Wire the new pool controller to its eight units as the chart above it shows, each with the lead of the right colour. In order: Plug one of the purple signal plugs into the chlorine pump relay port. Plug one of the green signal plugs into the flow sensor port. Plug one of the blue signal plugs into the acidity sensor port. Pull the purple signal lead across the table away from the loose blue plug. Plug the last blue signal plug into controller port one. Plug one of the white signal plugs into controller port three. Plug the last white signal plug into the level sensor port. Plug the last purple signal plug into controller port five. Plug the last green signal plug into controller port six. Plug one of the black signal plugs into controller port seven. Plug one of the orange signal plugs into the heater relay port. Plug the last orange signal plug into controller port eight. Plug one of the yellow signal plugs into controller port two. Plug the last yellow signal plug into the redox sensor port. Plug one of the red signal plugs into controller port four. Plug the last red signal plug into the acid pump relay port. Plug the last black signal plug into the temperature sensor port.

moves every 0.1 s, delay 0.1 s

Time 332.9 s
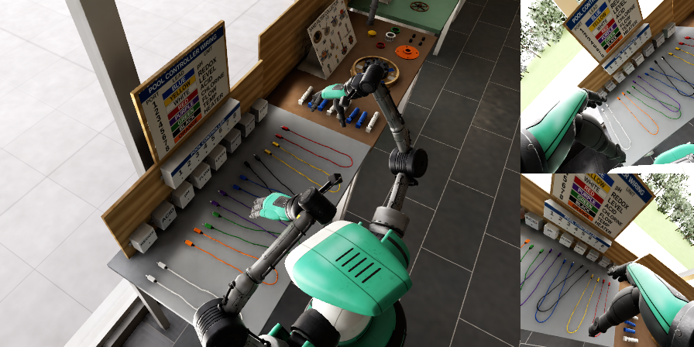C553 R556727476500600500425500566096t515488623i521606624m504606625r487607622l472604602e620747442 L513722374500600501576500435096t515512623i521394624m504394625r487393622l472396602e480716305

hold
Lm500502500
Li498500500m500519499r500511501l500502501
Li496500500m500544485r500542494l502524507
Li495500500m502555462r502564467l506554496
Lm502542456r503552448l507562468
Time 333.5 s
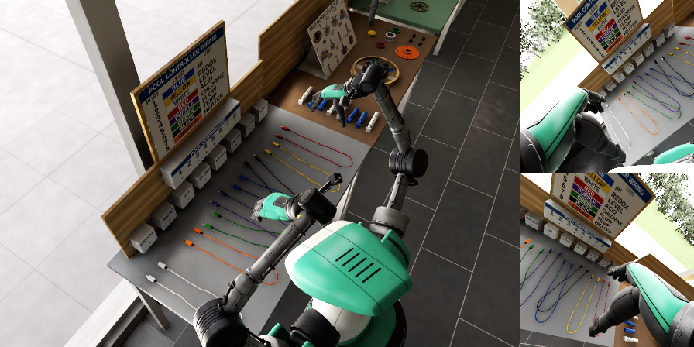C553 R556727476500600500425500566096t515488623i521606624m504606625r487607622l472604602e620747442 L513722374500600501576500435086t515512623i518395624m504427618r487422620l473410608e480716305

Li498500500m502518468r502525456l504538454
Lr501504479l502512463
Lm500501494r500500495l500500484
Li500501500m500501496r500499495l501500494
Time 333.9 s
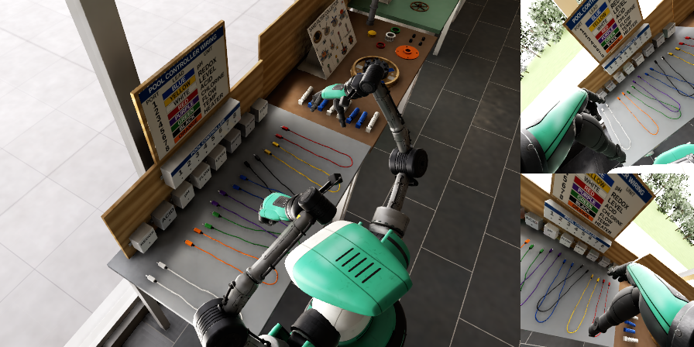C553 R556727476500600500425500566096t515488623i521606624m504606625r487607622l472604602e620747442 L513722374500600501576500435072t515512623i516395624m506456578r490461571l478461563e480716305

R497500507503501501500 L496498507503501501500t500494501i500506501
R492501519509503501500e496505504 L490495517509502504500t500489501i500511501m500500498
R486502536517505502500e496510506 L482489529515505508500t500488501i500515501
R481501550526507502500e496512507 L475483540520507512500t500487500i500514500
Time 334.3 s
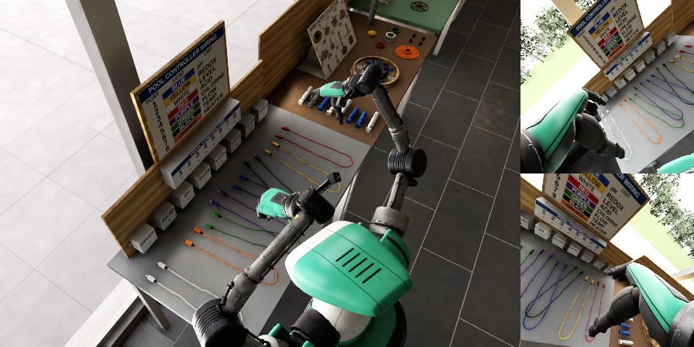C553 R554727481499600509426493567096t515488623i521606624m504606625r487607622l472604602e619747443 L510720379496599509574509434059t515504624i516404625m506457574r490460567l479461559e479717305

R481497557533507501500 L471476544524509517500t500487500i500513500
R482492558538505498500 L470470544526511522500t500487500i500512500e483513502
R483485552541502496500 L471464539525512527500t500487500i500513500e482514501
R482480542542499493500 L475462534523512530500t500488500i500512500e485513497
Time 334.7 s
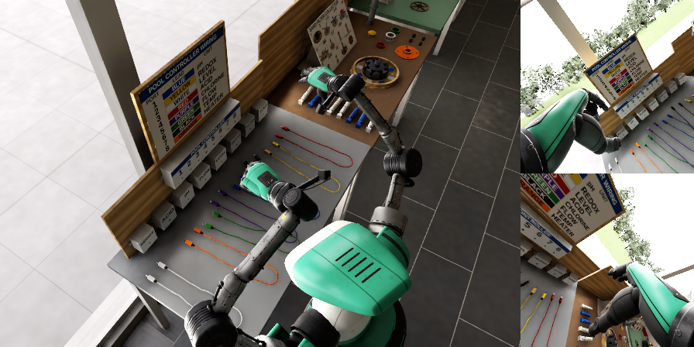C553 R546724507502584554432461562096t515488623i521606624m504606625r487607622l472604602e618752446 L497709399474587543557549434035t515489624i516421625m506457574r490460567l479461559e474720305

R482477530542497491500 L481463527520512532500t500490500i500504500e487512494
R480476519542495489500 L486465522518512534500t500493500i499504500e487511492
R477476507541494487500 L493469517515512535500t500493499i500510498m500500499r500500498l500500499e488511492
R475477498540493486500 L499473512513511536500t500501500i500502500m500500501r500500499l500499500e489511492
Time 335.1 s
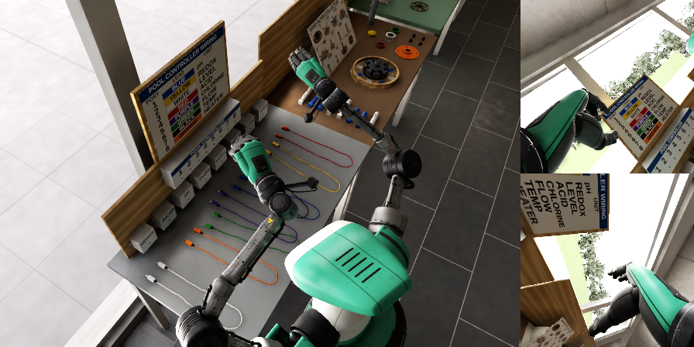C553 R538713520507538592422444529096t515488623i521606624m504606625r487607622l472604602e619756447 L488692411450553568514583446020t515477624i515429625m506457574r490460567l479461559e469725304

R472480489538491484500 L504480510511510537500t500496499i500504499m500500501e489512493
R470482480538490482500 L508485508508510538500t501484496i502513496m500500498r500499498l500500499e489511493
R468488472537490482500 L512492505506509538500t500499500i499498500m500499500r500500501l500500501e490511493
R467494466536490481500 L516498504505508539500t500496500i500503500m500500499r500500499l500500499e491511493
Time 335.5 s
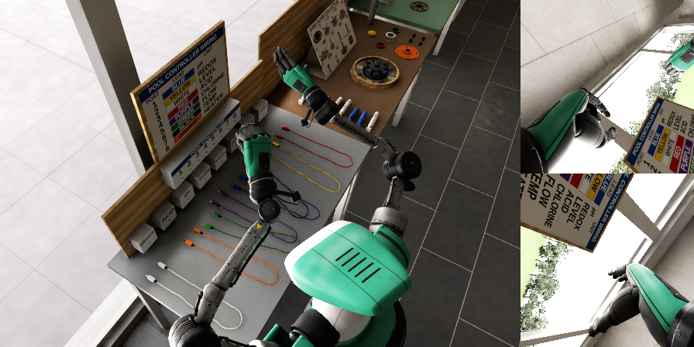C553 R526702514497483598409460490096t515488623i521606624m504606625r487607622l472604602e620759447 L490682415442514580462582458004t516468622i517440623m506457573r490460565l479461559e465729301

R466501461536489480500 L518506503503508539500t499509503i498490503m500500502r500500501l500500501e491511493
R467506457535489479500 L518513503501508539500m500500501e492510492
R469514455534489478500 L518520502500507538500t500505501r500500501e493509492
R470521453534489478500 L518528501499507538500e495507491
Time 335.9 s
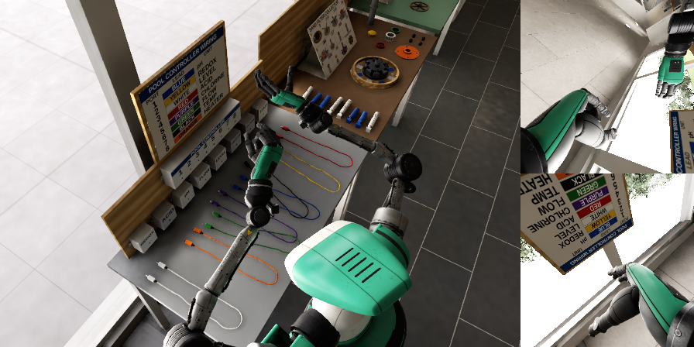C553 R510702496472442576406500465096t515488623i521606624m504606625r487607622l472604602e621762447 L498684417452480585419548466015t515474625i515432626m506456574r490460566l478461559e462733298

R473527452534489477500 L517534501497507538500
R476534453534489477500 L513539501496506538500
R481539455533489476500 L510545499495506538500
R484546458532490475500 L506550498493506538500
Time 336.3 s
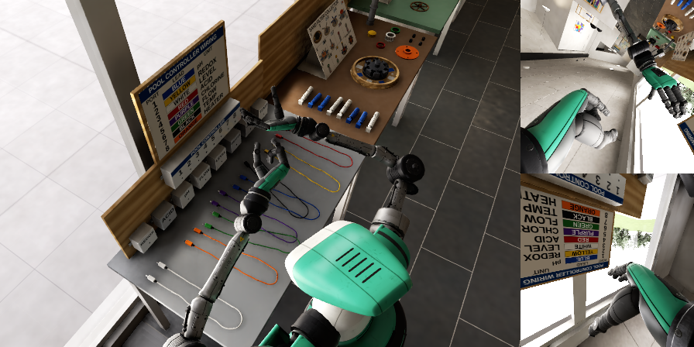C553 R498714474440428535420548463096t515488623i521606624m504606625r487607622l472604602e623763447 L505698418476463590404495472017t515475625i515431626m506456575r490460566l478461560e460735293

R489549463532491475500e505501498 L502554497492505537500
R494553468532491475500e502506500 L497557496491505537500
R497541480524494481500e501506501 L496544497493504527500
R499518492511498491500 L497520499496502512500
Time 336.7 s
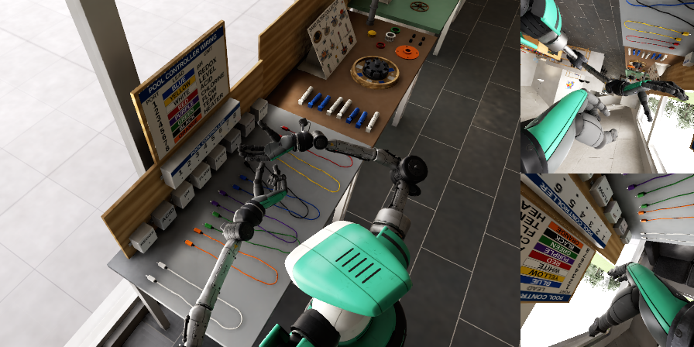C553 R493737458415447496448584486096t515488623i521606624m504606625r487607622l472604602e626764445 L506722417502467594420443482017t515475625i515431626m506456575r490460566l478461560e462733287

L500504500498500503500
hold
hold
hold
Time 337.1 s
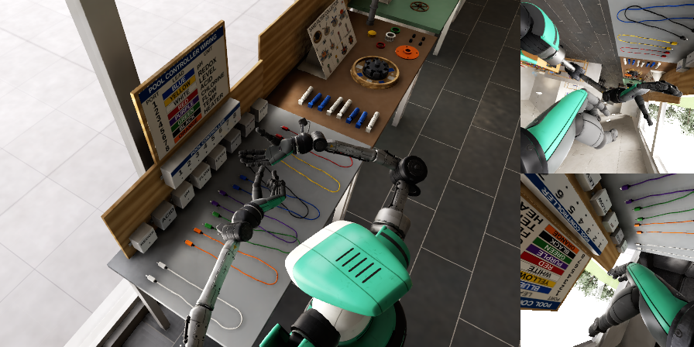C553 R493739457413451493452587490096t515488623i521606624m504606625r487607622l472604602e626764446 L506725417504469595423438483017t515475625i515431626m506456575r490460566l478461560e463732287

hold
R500499499
hold
R500499499
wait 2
R501503499503499498500 L499504499499500502500
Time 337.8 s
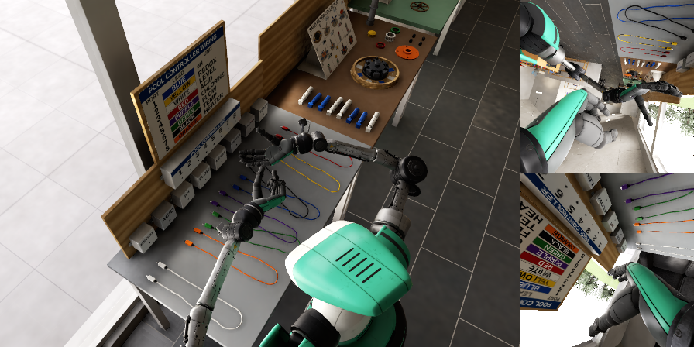C553 R493739457413451493452587490096t515488623i521606624m504606625r487607622l472604602e626764446 L506725417504469595423438483017t515475625i515431626m506456575r490460566l478461560e463732287

R504523494513497489500 L493526496496502515500
R507544489525496480500 L487549492492504529500e502499493
R511553492530496475500 L480560488488505535500e499503494
R515551498530497474500 L474561486487504535500e496507496
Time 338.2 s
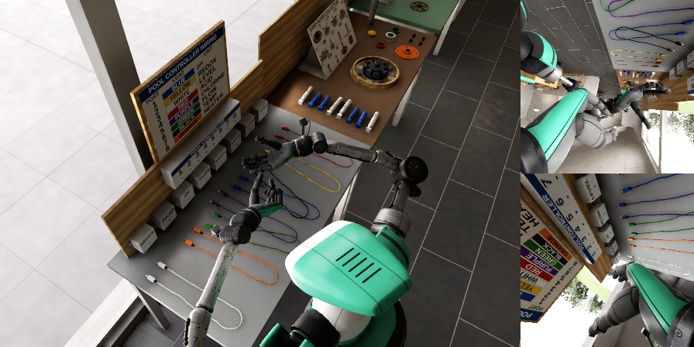C553 R494749454407467482465594506096t515488623i521606624m504606625r487607622l472604602e627765445 L504736416513477596438422489017t515475625i515431626m506456575r490460566l478461560e464732285

R519545505529498475500 L469559484486503534500e492512497
R521539510527499476500 L466555482485503534500e490515498
R522532514525501478500 L463550480484502533500e489517499
R523526516523503480500e501505500 L461546479484501531500e494511498
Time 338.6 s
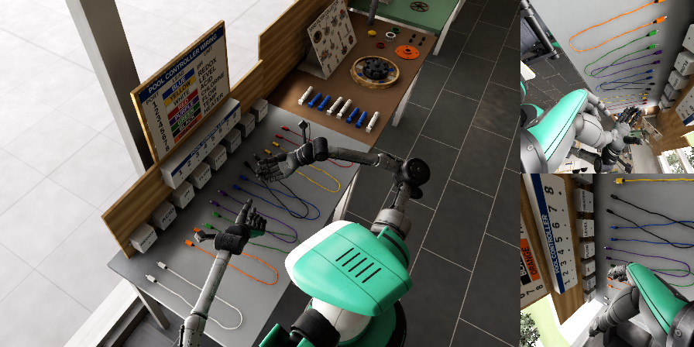C553 R502770456404511475499589545096t515488623i521606624m504606625r487607622l472604602e629766444 L492762409523505597484402509017t515475625i515431626m506456575r490460566l478461560e460737283

R524519518521504481500e501506500 L460540478484501529500e497506498
R524515518519504482500 L461535476484501527500e498505497
R524510518518505484500 L462529475485500525500e498505496
R524507518517505485500 L462525475485499524500e497507497
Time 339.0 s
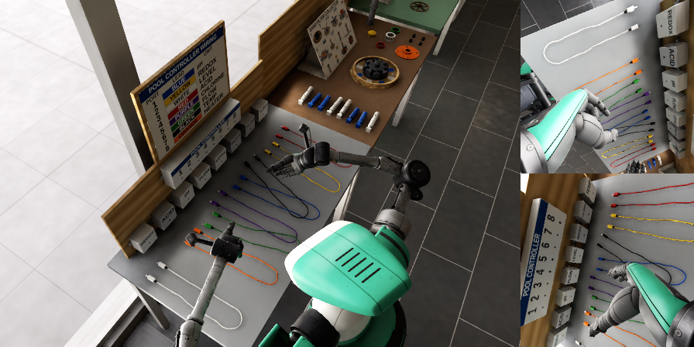C553 R512781464411544488523568570096t515488623i521606624m504606625r487607622l472604602e629768444 L474781400516535592526408531017t515475625i515431626m506456575r490460566l478461560e458742281

R523503518516506486500 L464520476486499523500
R523501517515507486500 L466517476486498521500
R524497517515507487500 L468512476486498520500e498504498
R525495516515507488500 L470510475487497519500e497507498
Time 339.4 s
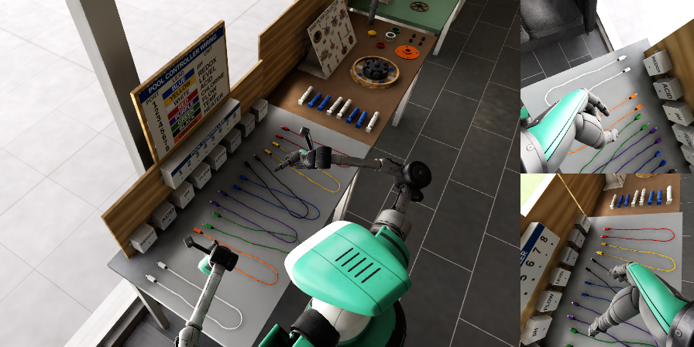C553 R523783472422562508542542580096t515488623i521606624m504606625r487607622l472604602e630769444 L458791389499556583553430548017t515475625i515431626m506456575r490460566l478461560e458744279

R525493514514508489500 L471507476487497518500e499503498
R525492513514509489500 L472504476487497517500e499503498
R523491512513509491500 L475501477488496516500e498505499
R521490509511508492500 L477500477489496516500e499504499
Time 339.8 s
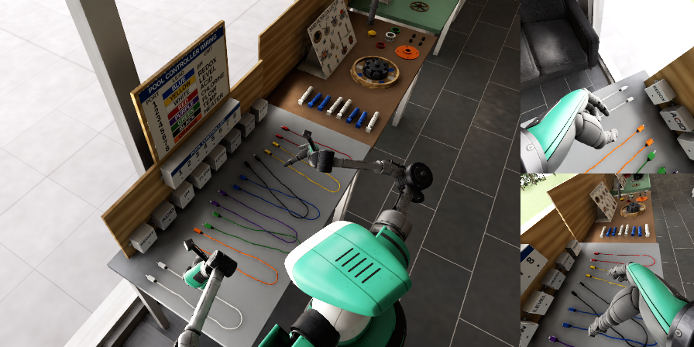C553 R534781480435570530556517581096t515488623i521606624m504606625r487607622l472604602e631770443 L445795378480568570566456561017t515475625i515431626m506456575r490460566l478461560e457747277

R517492506508507494500 L478499476489495515500
R512494504506505496500 L479497476489495515500
R506497502503503497500 L483495478490495513500
L486495481491496511500
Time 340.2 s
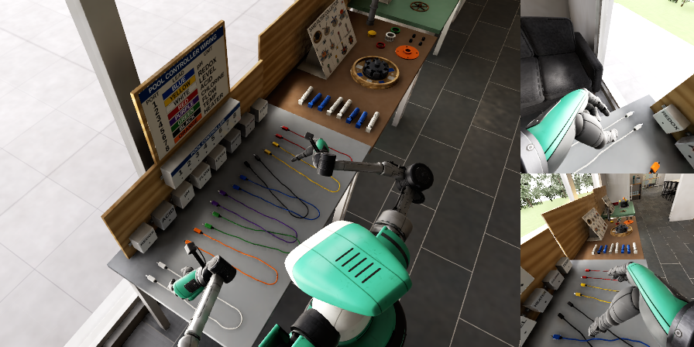C553 R542778483445571544564502577096t515488623i521606624m504606625r487607622l472604602e632771443 L435794368462571559568479570017t515475625i515431626m506456575r490460566l478461560e457748276

R500499500500500500500 L490496485493496509500
L493497490495497507500
L497498495
L499499498499499501500
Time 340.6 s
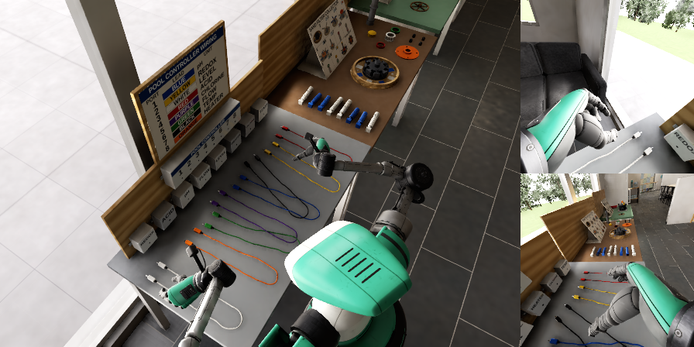C553 R543777483446571546565500576096t515488623i521606624m504606625r487607622l472604602e632770443 L429793360447571547566499575017t515475625i515431626m506456575r490460566l478461560e457748275

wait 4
R500500500
hold
R500500501
hold
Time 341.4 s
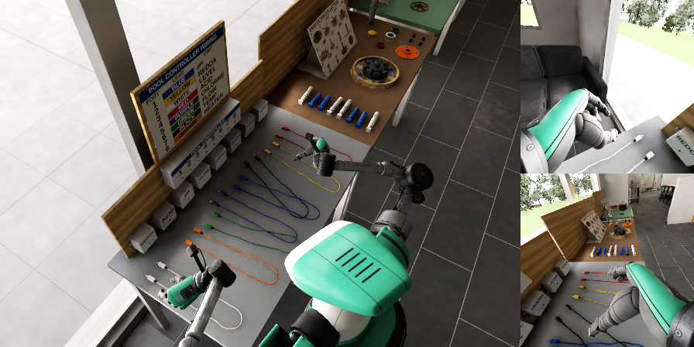C553 R543777483446571546565500576096t515488623i521606624m504606625r487607622l472604602e632770443 L429792360446571546565500576017t515475625i515431626m506456575r490460566l478461560e457748275

R501500500
hold
B500498500
B502493501
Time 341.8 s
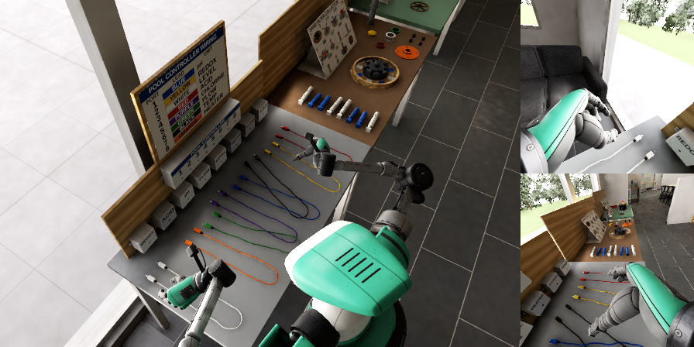C553 R543777484446571546565500576096t515488623i521606624m504606625r487607622l472604602e632771443 L429792360446571546565500576017t515475625i515431626m506456575r490460566l478461560e457748275

B504486503
B505478504
B506470505
B509463506
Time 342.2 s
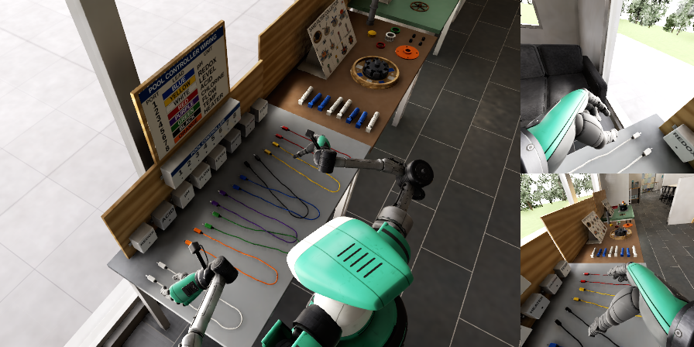C553 R544777488446571546565500576096t515488623i521606624m504606625r487607622l472604602e634771448 L431793363446571546565500576017t515475625i515431626m506456575r490460566l478461560e460748279

B510457507
B512451508
R500501501 B513445509
B514440510
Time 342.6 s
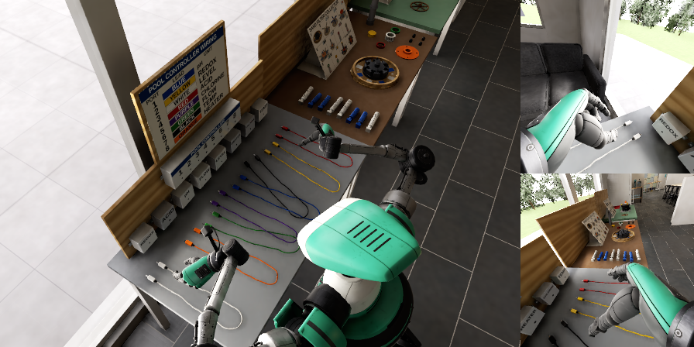C553 R549777504445571545563500577096t515488623i521606624m504606625r487607622l472604602e640771466 L439793377445571545563500578017t515475625i515431626m506456575r490460566l478461560e469748293

B515436511
B516433511
B517431511
B517429512
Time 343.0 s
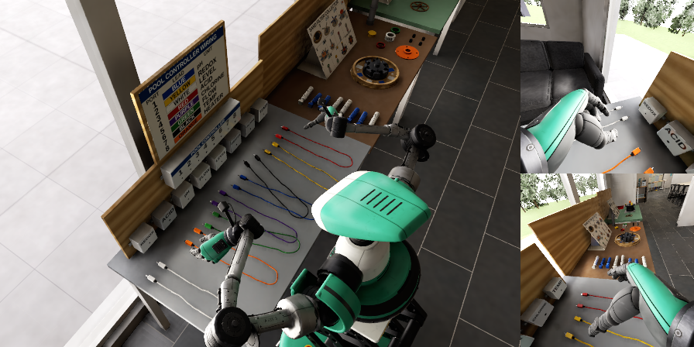C553 R556777528444571543561500579096t515488623i521606624m504606625r487607622l472604602e648770492 L450792397444571543561500580017t515475625i515431626m506456575r490460566l478461560e483748315

B517428512
B517429512
B517431512
B516432512
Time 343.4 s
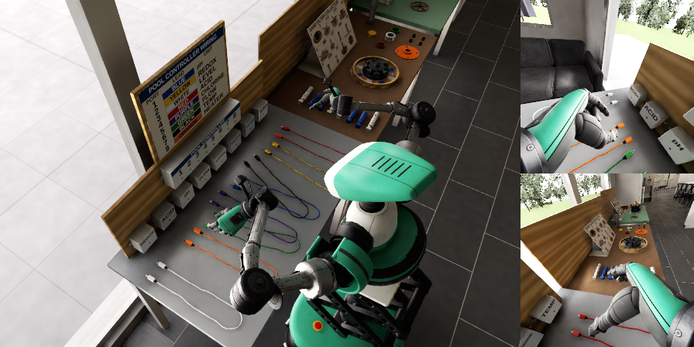C553 R563778555442571541558500581096t515488623i521606624m504606625r487607622l472604602e656771523 L462792421442571541558500582017t515475625i515431626m506456575r490460566l478461560e497748340

B515435511
B514439510
B513444509
B512449508
